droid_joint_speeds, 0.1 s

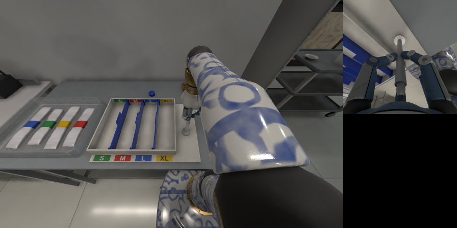R joints 35 -19 38 116 11 79 161, 330 71 160, -1 -1 -100, -95 -33 1, 11, tips 0 -13 146, 14 3 146, -9 10 146. Torso joints 463. Base. Head 0 52. Camera 16 152 569, 62 0 -78, 0 -100 0

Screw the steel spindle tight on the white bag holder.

[0.00, 0.00, 0.00, 0.00, 0.00, 0.00, 0.00, 1.00, 0.000, -0.051, 0.031, 0.070, -0.030, 0.050, -0.010, 0.069, 0.050, 0.000, 0.000, 0.000, 0.00, 0.00, 0.00]
